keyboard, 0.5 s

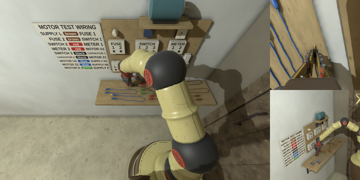R -40 720 588, 9 96 28, 30 -29 91, 12. Base. Camera 742, 0 81 59, 100 0 0

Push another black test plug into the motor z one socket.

> d11 r45 s10 i1 e7 j3 x12
